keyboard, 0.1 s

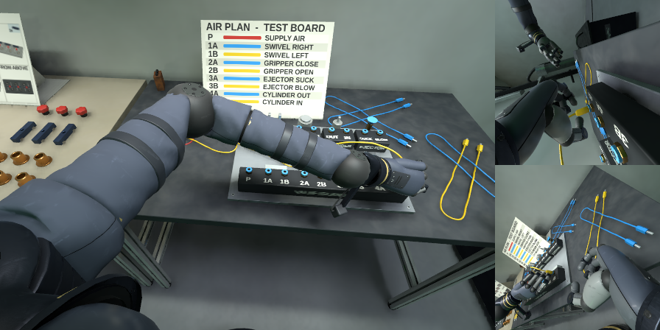R 558 423 240, -95 13 30, 33 40 86, 13, tips 17 27 107, 18 67 107, 6 43 75, -10 40 66, -21 39 59. L 370 454 371, 50 48 73, -82 0 57, 13, tips 17 -27 107, 17 -67 108, 7 -44 73, -10 -41 63, -21 -38 58. Base. Head 26 49. Camera 526, 0 75 66, 100 0 0

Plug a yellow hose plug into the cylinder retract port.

R> x1 L> a9 r13 s6 k1 q1 x1 middle -1 0 1 ring 0 0 1 little 0 -1 1
